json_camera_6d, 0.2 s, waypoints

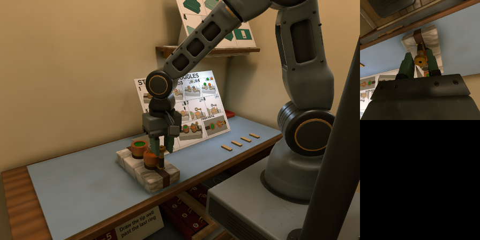R -52 79 645, -4 93 36, -86 16 -48, 30. Base. Camera 1291, 3 -93 -36
{"arm": {"position": [-0.052, 0.079, 0.645], "rotation": [0.506, 0.330, -0.797, -0.862, 0.156, -0.483], "gripper": 0.030}, "base": [0.000, 0.000, 0.000]}

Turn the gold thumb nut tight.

{"arm": {"position": [-0.051, 0.078, 0.645], "rotation": [0.874, 0.205, -0.442, -0.485, 0.300, -0.821], "gripper": 0.030}, "base": [0.000, 0.000, 0.000]}
